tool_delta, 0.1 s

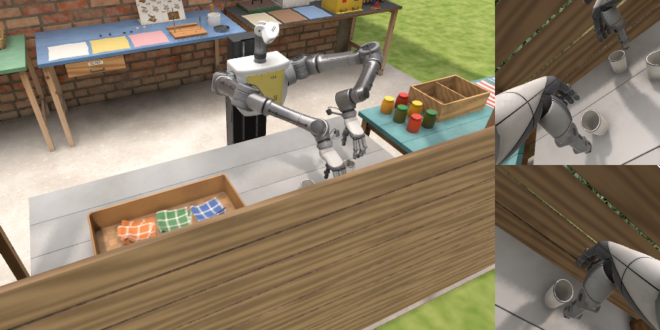R 364 1041 1197, 5 99 -11, 42 -12 -90, 87, tips 10 -1 134, 25 102 135, 7 102 135, -12 103 132. L 471 1041 1422, 0 100 1, -42 0 91, 87, tips 10 1 134, 25 -102 136, 6 -103 136, -12 -103 131. Base. Camera 1188, 0 62 78, 100 0 0

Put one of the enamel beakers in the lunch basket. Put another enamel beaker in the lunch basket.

R500500500500500500500t500500500i500500500m500500500r500500500 L500500499500500500500t500500500i500500500m500500500r500499500 B500500500
